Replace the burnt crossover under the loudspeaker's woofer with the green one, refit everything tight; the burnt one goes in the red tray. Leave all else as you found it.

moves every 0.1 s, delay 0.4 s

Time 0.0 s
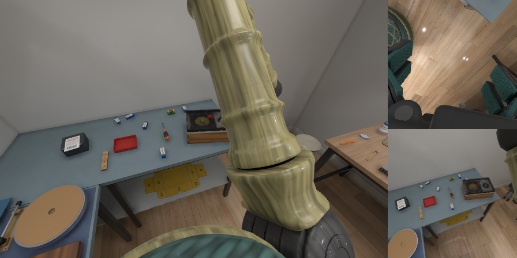C542 R581631398500600500579500562112e506490355 E462541

hold
B501500496
B502500486
R500500500 B504500473
R502500499 B507500460
B509500448
R501500499 B511499438
B512499432
R501499499 B512499428
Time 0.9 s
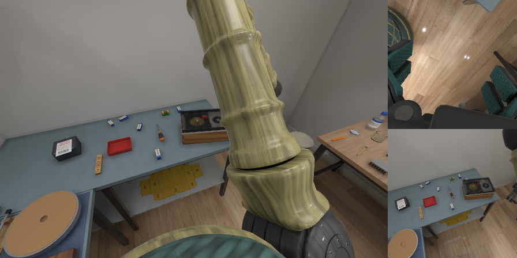C542 R581631398500600500579500562112e506490355 E462541

B513499426
B513499426
B512499429
B511499434
B510499443
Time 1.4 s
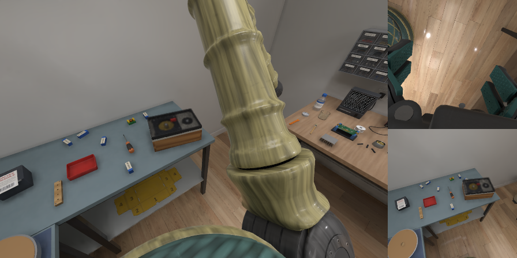C542 R581631397500600500579500562112e507490355 E462541

B508499454
R498499500 B506500466
B503500479
R498499500 B502500491
R498500500 B508500498
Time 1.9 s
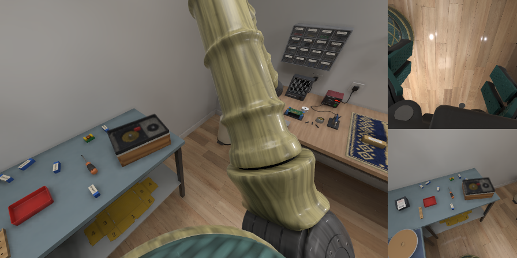C542 R581631397499600500579500562112e507489355 E462541

B520500500
B533500501
B545500501
R498500501 B553500501
B558500501
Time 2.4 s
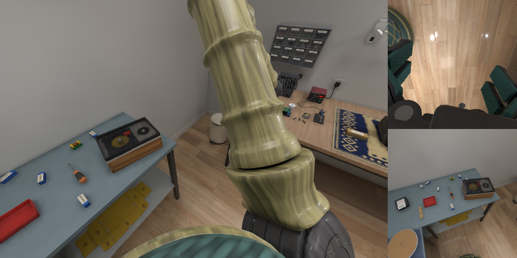C541 R580631398499600501579500562112e506490356 E462541

B559500500
B558500500
B553500500
B545500500
B534500500
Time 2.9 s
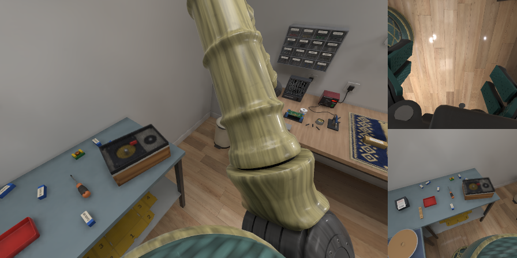C542 R581631398500600500579500562112e506490355 E462541

B521500500
hold
hold
hold
hold
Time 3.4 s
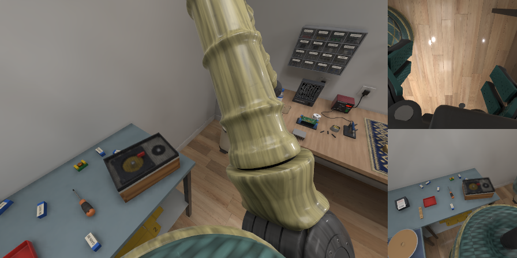C542 R581632397500600500579500562112e506490354 E462541

hold
hold
hold
hold
hold
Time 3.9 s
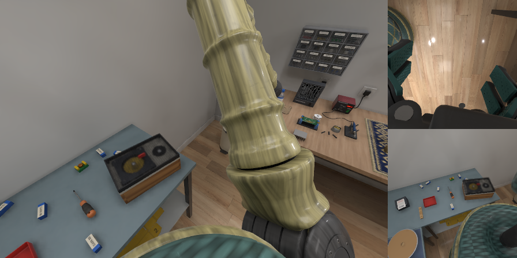C542 R581631398500600500579500562112e506490355 E462541

hold
E504500
E523503
E554506
E587510
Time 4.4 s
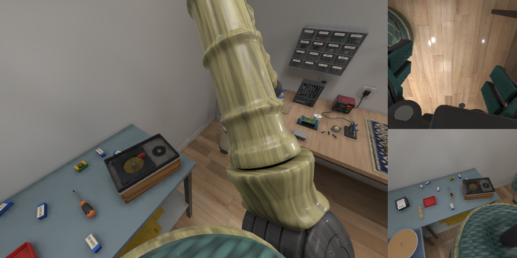C542 R581631398500600500579500562112e506490355 E462541

E611513
E618514
E607513
E579509
hold
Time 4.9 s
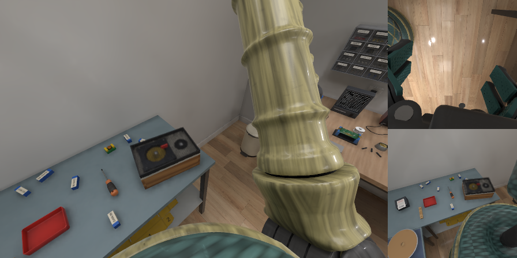C543 R619631374500600500591500541112e536489351 E476543

hold
hold
hold
hold
hold
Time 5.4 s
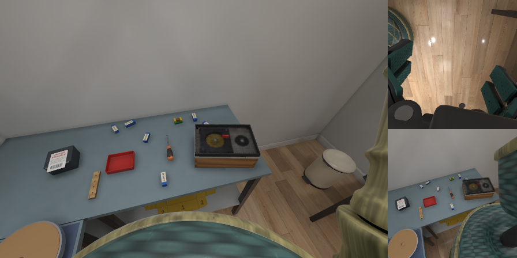C546 R672630307500600500600500496112e588488323 E503546

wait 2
R499500502
R499502506502500499500
R498505511503500499500
R497506515504501498500e503497496
R497508521505501498500e504495494
R495509525506502498500e505494493
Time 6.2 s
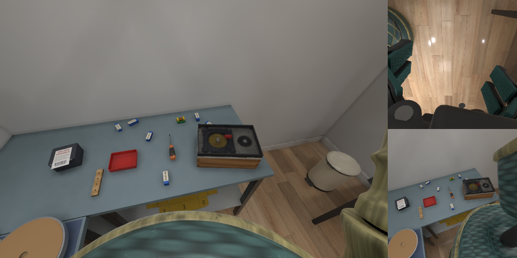C546 R673630306501600502600499495112e589488322 E503546

R493509529507502497500e505494492
R492509534508503497500e505492490
R489509537508504497500e507492488
R487508540509504497500e508491487
R484506543509505497500e509489485
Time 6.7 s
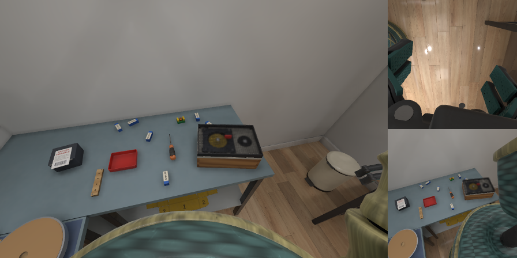C546 R671634316504599510600497492112e590487320 E503546

R480504544509506497500e510489484
R476501545510507498500e510489483
R472499546509508499500e511489481
R468496545508509500500e512489480
R462493543507509501500e512489480
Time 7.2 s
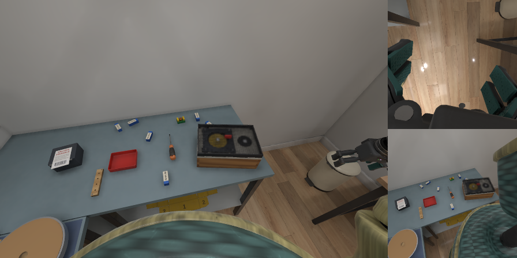C546 R664639338511597524598493483112e593483315 E503546

R457491540505509502500e512490481
R453491537503507502500e511493484
R449493534500504503500e511497489
R444496531498500503500e510500494
R442498528496496501500e512505498
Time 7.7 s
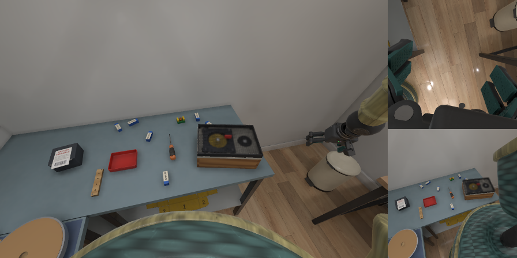C546 R647637362516592535594496467112e598477306 E503546

R442502525494492499500e514509503
R441504521493487499500e516514508
R441505519492483498500e517517511
R441505515491479497500e519520512
R442502511491476497500e521522512
